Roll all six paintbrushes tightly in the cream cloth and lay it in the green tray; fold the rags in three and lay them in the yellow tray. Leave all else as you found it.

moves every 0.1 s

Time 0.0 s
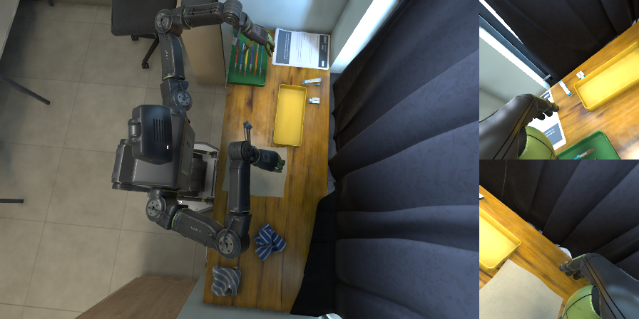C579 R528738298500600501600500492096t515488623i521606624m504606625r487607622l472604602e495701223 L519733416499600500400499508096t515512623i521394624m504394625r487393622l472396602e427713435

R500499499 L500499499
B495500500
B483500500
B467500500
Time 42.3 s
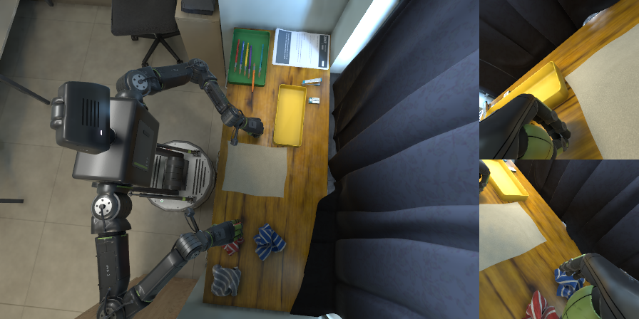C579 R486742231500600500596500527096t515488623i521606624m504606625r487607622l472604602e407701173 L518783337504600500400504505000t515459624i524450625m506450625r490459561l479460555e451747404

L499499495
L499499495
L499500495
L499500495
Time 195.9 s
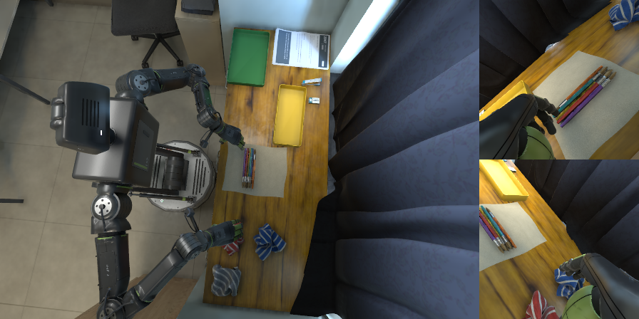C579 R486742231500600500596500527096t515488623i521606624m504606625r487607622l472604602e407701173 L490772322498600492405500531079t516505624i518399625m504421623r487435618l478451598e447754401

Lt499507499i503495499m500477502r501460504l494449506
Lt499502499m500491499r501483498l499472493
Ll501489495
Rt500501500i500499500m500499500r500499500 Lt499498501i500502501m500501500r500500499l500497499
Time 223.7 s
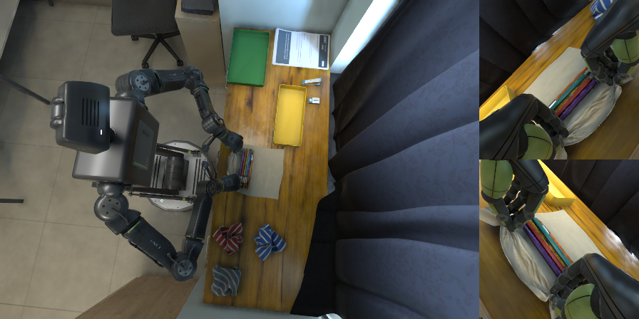C579 R491789283500600506596498529000t516543622i521556625m504555624r487552622l472555610e449727199 L492784318500600494409502542000t514451621i521447625m504447624r488451622l472449609e444757400

R502490499 L502493500
R503488498 L503492500
R504487498t502515494l500499500 L505491501
R504489498 L506492501
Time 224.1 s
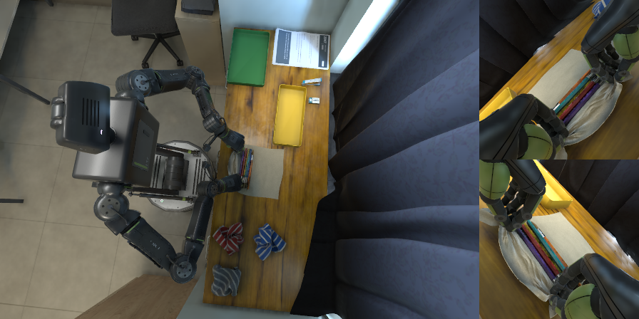C579 R493785282500600506596498529000t516543622i521556625m504554624r487551622l473554610e449725198 L494781318500600494409502542000t514451621i521447625m504447624r488451622l472449609e445756400

R506489498 L507492500
R507490497i499488496r500499500 L508493500
R508491497 L509493500
R509492497m500496499 L509494500
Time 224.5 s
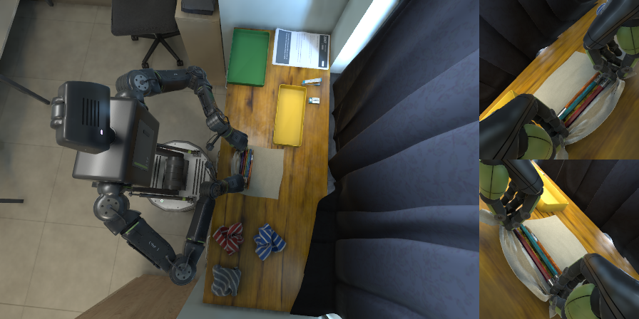C579 R496781281500600506596498529000t516543623i521556625m504554624r487551622l473553610e450722198 L498778318500600494409502542000t514451621i521447625m504447624r488451622l472449609e448754399

R509493497l500499500 L509495500
R508494497t502516493 L509495499
R507495498i499488495m500496498r500499500 L507495499
R505496499 L504497500
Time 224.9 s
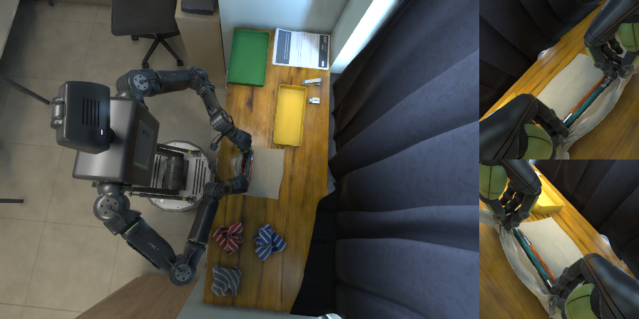C579 R500778279500600506596498529000t516543623i522556625m504553624r487550622l473552610e450720198 L502776318499600494409502542000t514451621i521447625m504447624r488451622l472449609e450753398

hold
hold
hold
hold
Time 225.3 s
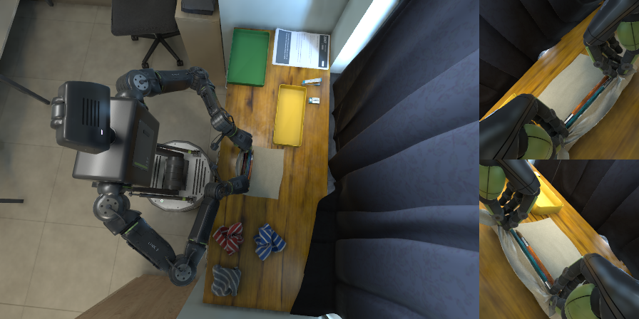C579 R501778279500600506596498529000t516543623i522556625m504553624r487549622l473552610e450720198 L502776318500600494409502542000t514451621i521447625m504447624r488451622l472449609e450753398

R499499500
hold
R498499501
hold
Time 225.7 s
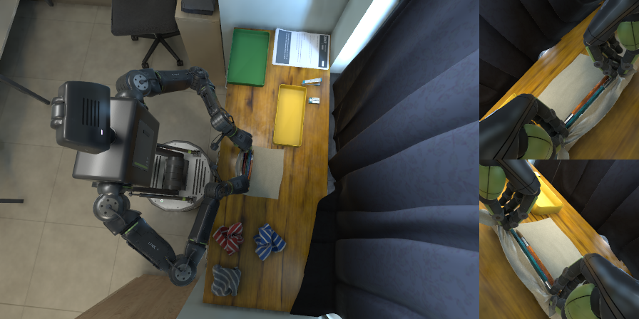C579 R501778280500600506596498529000t516543623i522556625m504553624r487549622l473552610e450720198 L502776318500600494409502542000t514451621i521447625m504447624r488451622l472449609e450753398

hold
hold
hold
R502499500 L502499500
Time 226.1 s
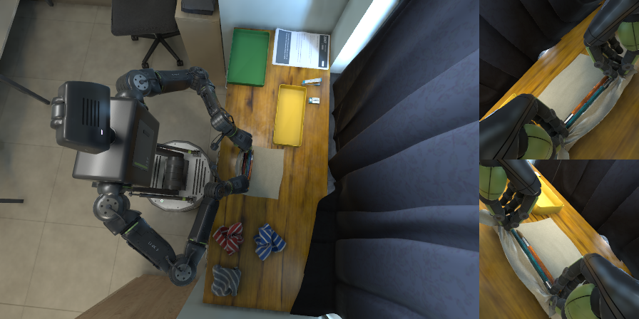C579 R500778280500600506596498529000t516543623i522556625m504553624r487549622l473552610e450720198 L502776318500600495409502542000t514451621i521447625m504447624r488451622l472449609e450753398

R505499499 L504500500
R507500499 L507501500
R509500499 L509501500
R510501499 L510501499
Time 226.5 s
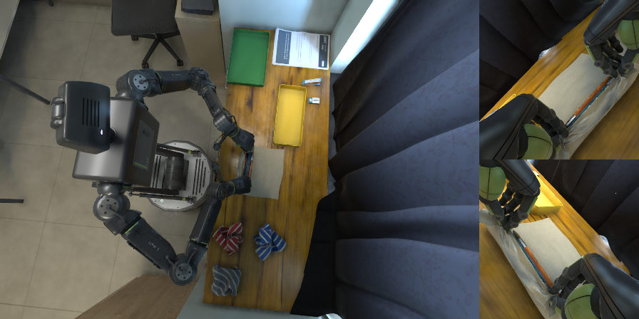C579 R504778279500600506596498529000t516543623i522556625m504553624r487549622l473552610e451720199 L505777318500600495409502542000t514451621i521447625m504447624r488451622l472449609e451753397

R510501499 L510502499
R509501499 L509503500
R508502498 L508504500
R507503499 L508504500
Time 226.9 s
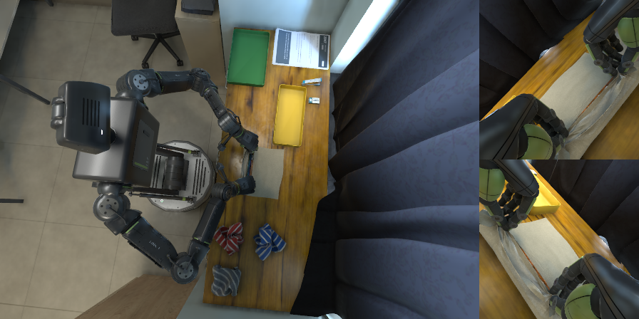C579 R508779279500600506596498529000t516543623i522556625m504553624r487549622l473552610e452720200 L510779318499600494409502542000t514451621i521447625m504447624r488451622l472449609e452753395

R506503500 L508505499
R505502500 L506504500
R503502499 L504503500
hold
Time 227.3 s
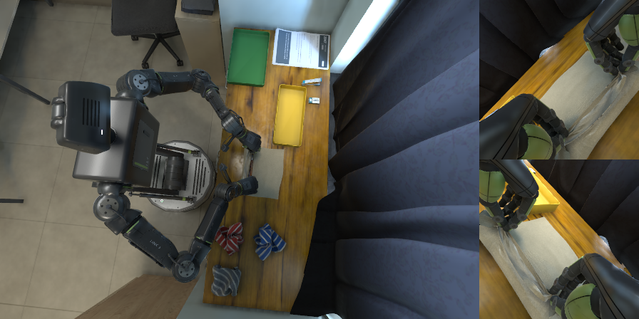C579 R510781279500600506596498529000t516543623i522556625m504553624r487549622l473552610e453720201 L513781318499600495409502542000t514451621i521447625m504447624r488451622l472449609e453753394

hold
hold
hold
R500499500 Li499511496
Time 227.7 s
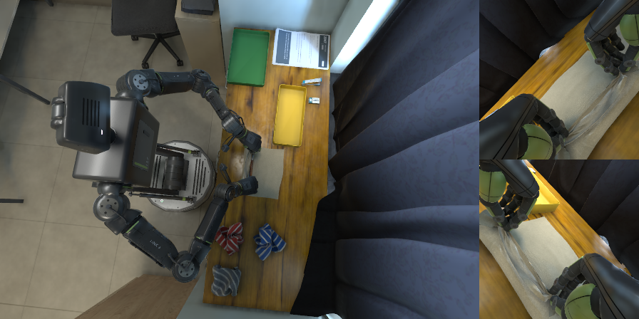C579 R510781278500600506596498529000t516543623i522556625m504553624r487549622l473552610e453720201 L513781318500600495409502542000t514451621i521447625m504447624r488451622l472449609e453753394

Rt501510496i499492497m500500499r500504500l499503500 Lt503496498i499506497m500500499r500496500l500497500
Rt500497500i499501499m500506500r500511501l498510500 Lt502509502i500497500m500493501r500493500l500493500
Rt499487502i499508500m500511501r500515500l499513500 Lt501519503i500490500m500488501r500482501l500488500
Rt499485502i499510500m500511501l501512500 Lt501519504i500490500m500491501r500486500l500487500
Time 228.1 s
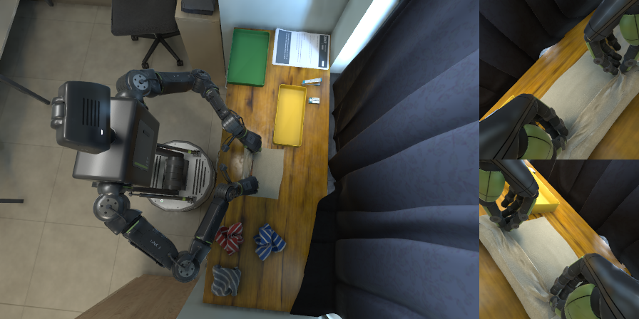C579 R511781278500600506596498529004t515539623i521558625m504559624r487559622l471560610e453720201 L513781318500600495409502542002t515459622i521443625m504441625r488443622l472442609e453753394

Rr500507500 Lt500513502i500492500m500494500r500492499
Rt500495500i500503500 Lm500497500r500498499l501495500
Rr500501500 Lr500499500
Rl500501500
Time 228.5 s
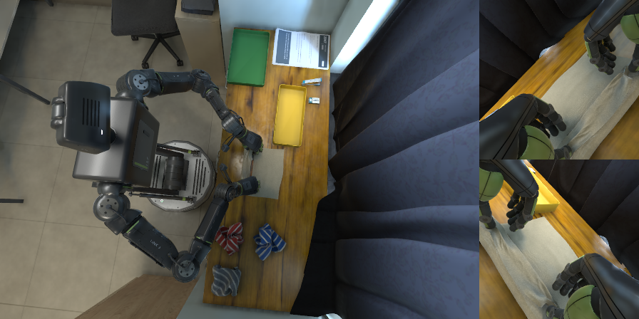C579 R511781278500600506596498529022t515528624i521566625m504566625r487566622l473567610e453720201 L513781318500600495409502542022t515471624i521435625m504434625r488434622l473433609e453753394

hold
hold
R501497500 L502497500
R504495500t500499500r500501500l500501500 L505495499t500501500i500499500r500499500l500499500
R508494500 L508494498
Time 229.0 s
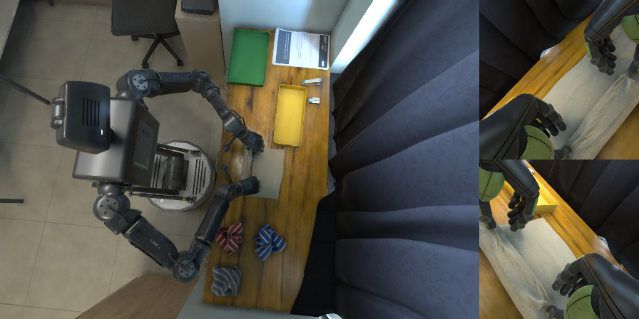C579 R512780278500600506596498529023t515528624i521566625m504566625r487566622l472568610e453720201 L514780317500600494409502542022t515472624i521434625m504434625r488434622l473432609e454753394

R510495500t500498500i500502500m500502500r500502500l500502500 L510495498t500502500i500498500m500498500r500498500l500498500
R512496500 L512496498
R513498500t500497500i500503500m500503500r500503500l500503500 L513498498t500503500i500497500m500497500r500497500l500497500
R513499500t500498500r500502500 L513499498r500498500
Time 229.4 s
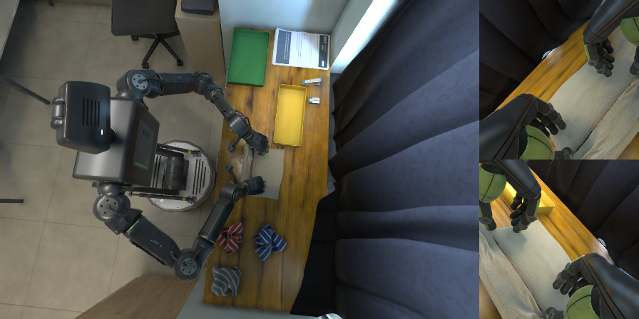C579 R517779278500600506596498529027t515526624i521568625m504568625r487568622l472570610e455719203 L519779317500600495409502542026t515474624i521433625m504432625r488432622l473430609e456751391

R513499499t500497500i500503500m500503500r500503500l500503500 L512499498t500504500i500497500m500497500r500497500l500496500
R512497499 L512497498
R512496500t500496500i500504500m500504500r500504500l500504500 L512495498t500504500i500496500m500496500r500496500l500496500
R512495500 L512494498
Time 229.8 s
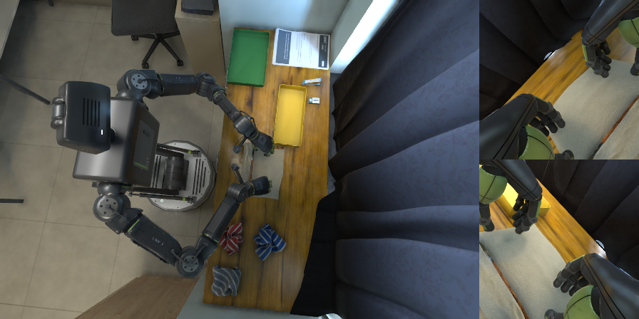C579 R523778278500600506596498529035t515522624i521572625m504572625r487572622l472574610e457718205 L526778316499600495409502542035t515478624i521428625m504428625r487428622l473425609e459750388

R512494499t500496500i500503500m500503500r500503500l500503500 L512494498t500503500i500497500m500497500r500497500l500497500
R509494499 L509495498
R506496499 L506496498
R502498500
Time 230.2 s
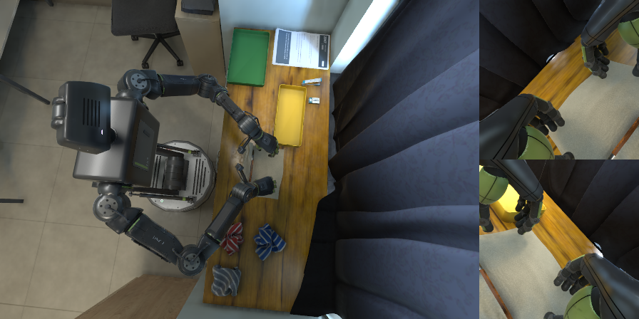C579 R527777278500600506596498529040t514519624i521574625m504574625r487574622l472576610e458717207 L530777315500600495409502542039t515480624i521426625m504426625r487426622l473423609e462748386

hold
R499499500
hold
R499499501 L499499502
R495497504 L498497507500501500500
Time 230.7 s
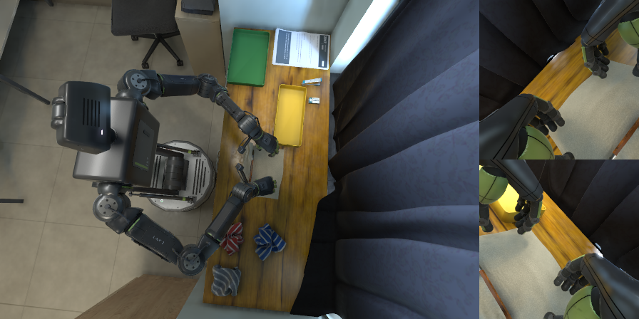C579 R527777278500600506596498529040t514519624i521574625m504574625r487575622l472576610e458717207 L530777315500600495409502542039t515480624i521426625m504426625r487425622l473423609e462748386

R490495509 L496496514500503500500
R484492516 L494494524501506500500
R479491521 L492492530501507500500
R477492524 L492490533501507500500e491489530
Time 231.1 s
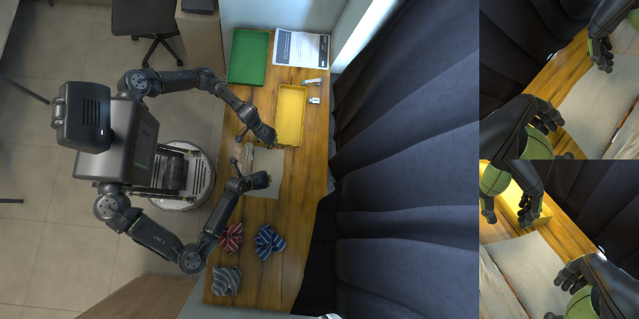C579 R521774284500600506596498529040t514519624i521574625m504574625r487575622l472576610e459717208 L528775324499600496413502549039t515480624i521426625m504426625r487425622l473423609e459746394

R479495523499501500500t501502500r500499500 L492491533501507500500
R483498520498506502500t501501500m500499500 L492491533501508500500
R486501517498512504500m501500500l500499500 L492491533501508500500
R488504516498514504500t500505500i500498500m500499500r500499500 L492491533501507500500
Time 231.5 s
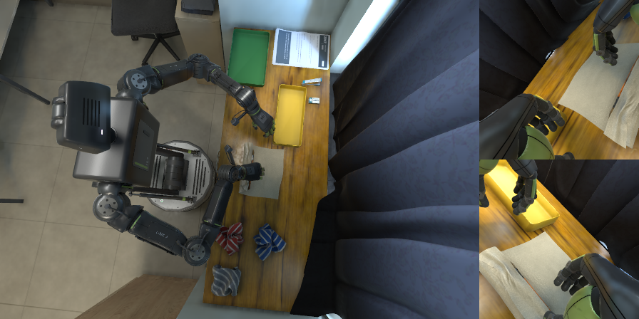C579 R513774293497600504598502517038t515520624i521574625m504574625r487574622l472576610e463718214 L524771340499600497420501559039t515480624i521426625m504426625r487425622l473423609e454742406

R488506515497515504500t500502500m500498500r500498500l500498500 L492492532501507500500
R489507514497515505500t500504500i500498500r500499500 L492491532502508500500
R490507513497514504500t500499500i500501500m500501500r500499500 L492491531502507500500
R492505511498512503500t500504500i500498500m500499500 L493493525501506500500
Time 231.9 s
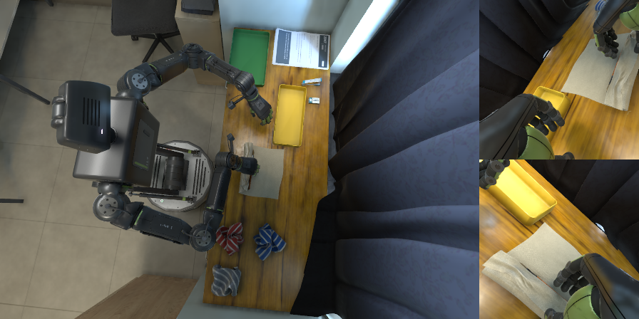C579 R509777300492600501600508496034t515523624i521572625m504573625r487572622l472574610e467720225 L521768354500600500426500567039t515480624i521426625m504426625r487425622l473423609e447737416

R493504508498509502500t500499500i500499500 L495495518500504500500
L497496509501502500500
R498500500500501501500
hold
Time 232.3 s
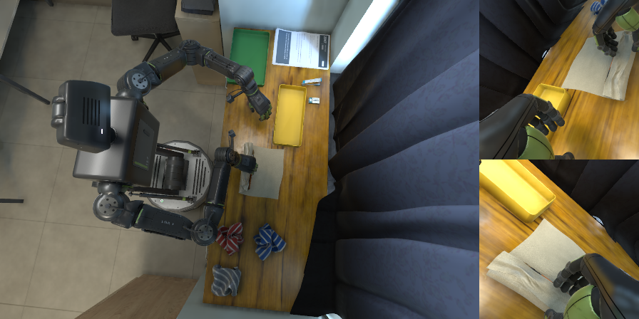C579 R508778301490599501599510490033t515523624i521571625m504571625r487572622l472574610e468721229 L520767358500600500428500570039t515480624i521426625m504426625r487425622l473423609e445735419

L499499498500500500500
hold
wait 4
R499500499
R499501499 L499499499
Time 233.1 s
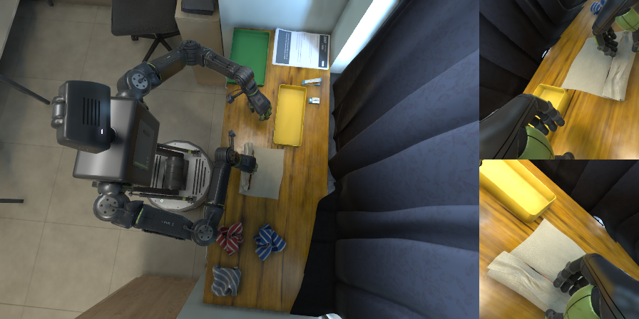C579 R508778301489599501599511490033t515523624i521571625m504571625r487572622l472574610e468721229 L520767358500600500428500570039t515480624i521426625m504426625r487425622l473423609e445735419

R499503499
R499504499
R499505499
R499505499
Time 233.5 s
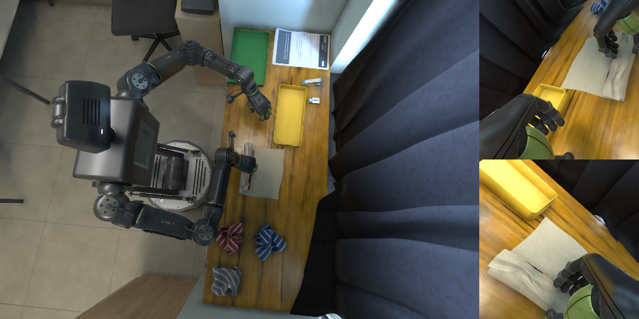C579 R507780301489599501599511490033t515523624i521571625m504571625r487572622l472574610e468722229 L520767358500600500428500570039t515480624i521426625m504426625r487425622l473423609e445735418

R499505499
R500504499
R500504499
R499504499
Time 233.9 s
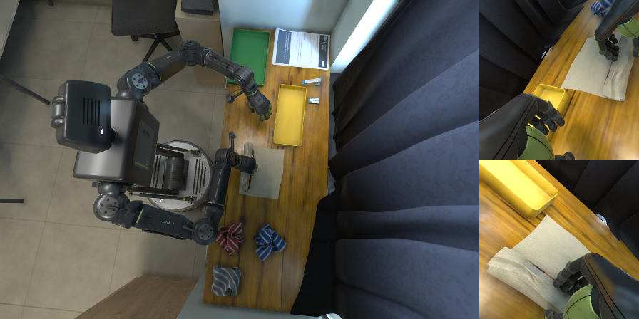C579 R508783301489599501599511490033t515523624i521571625m504571625r487572622l472574610e467723229 L520767358500600500428500570039t515480624i521426625m504426625r487425622l473423609e445735418

R499504499
R499503499
hold
hold
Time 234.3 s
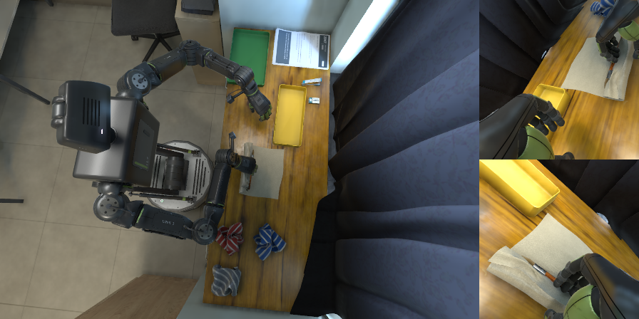C579 R508784301489599501599511490033t515523624i521571625m504571625r487572622l472574610e467724229 L520767358500600500428500570039t515480624i521426625m504426625r487425622l473423609e445735418

hold
hold
hold
hold
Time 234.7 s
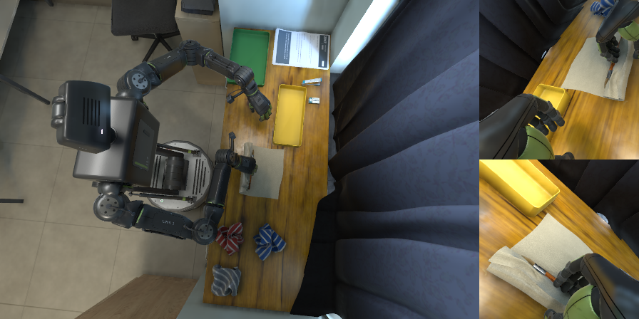C579 R508784301490599501599510490033t515523624i521571625m504571625r487572622l472574610e467724229 L520767358500600500428500570039t515480624i521426625m504426625r487425622l473423609e445735418

hold
R499499498501501501500t500502500i500499500r500494500l500494500
R500499498501501503500t500505499i500498500m500499500
R501499499501500504500t500501500i500499500m501500500
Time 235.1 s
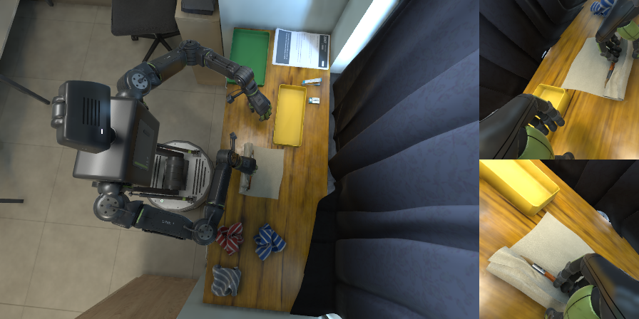C579 R508784301487599501599513489030t515526624i521570625m504571625r487567622l472569610e467724229 L520767358500600500428500570039t515480624i521426625m504426625r487425622l473423609e445735418

R502498500501500505500t500503500i500498500m500499500l500498500
R502498500501501506500t500499500i501500500m500500501r500499500
R502498499501500506500t500503500i500498500m500499500l500499500
R502499499501500506500t500499500i500501500m499500500r500499500
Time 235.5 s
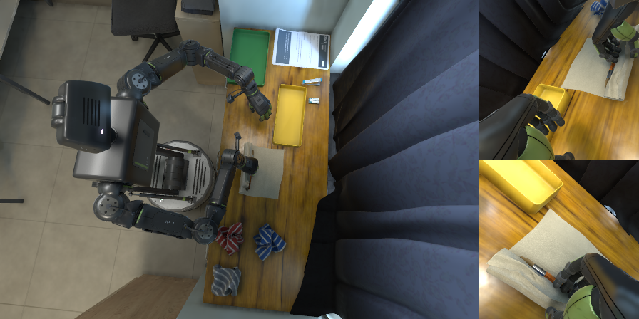C579 R508784301479598503597521489029t515526624i521569625m504570625r487566622l472568610e468723230 L520767358500600500428500570039t515480624i521426625m504426625r487425622l473423609e445735418

R503499499501500506500t500504500i500498500m500499500l500499500
R502498499501500506500t500502500i500496500m500495500
R502498499501500506500t500503500r500498500l501498500
R502499499501500506500t500502500i500496500m500495500
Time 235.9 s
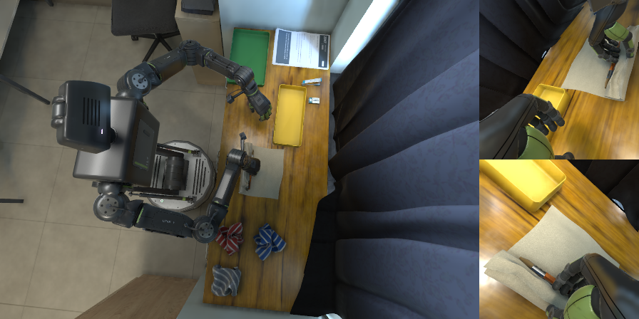C579 R510784301470595504595530489022t516529624i521565625m504566625r487565622l472567610e468723231 L520767358500600500428500570039t515480624i521426625m504426625r487425622l473423609e445735418

R502499499501500506500i500499500m500500499r500497500l500497500
R502499499501500506500t500505499i500498499m500499499r500497500l500497500
R502499499500500506500r500497500l500497500
R502499499500500506500m500499500
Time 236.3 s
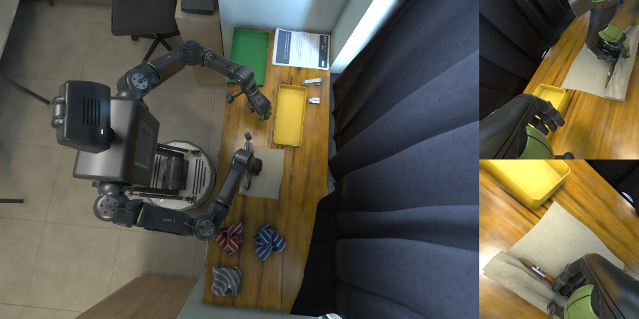C579 R511784301460592505591540490015t516534623i521563624m504565624r487561622l473563610e469723234 L520767358500600500428500570039t515480624i521426625m504426625r487425622l473423609e445735418

R502499499501500506500
R501499499501500505500
R501499499500500504500
R500499499
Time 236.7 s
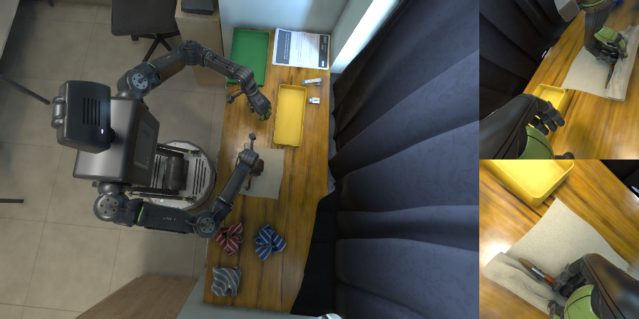C579 R511784301454589505588547490014t516534623i521563624m504564624r487560622l473562610e469723236 L520767358500600500428500570039t515480624i521426625m504426625r487425622l473423609e445735419

hold
hold
hold
R499499499500500498500t500504499i500498500m500499500
R500498499500500496500t500506499i500497500m500498500
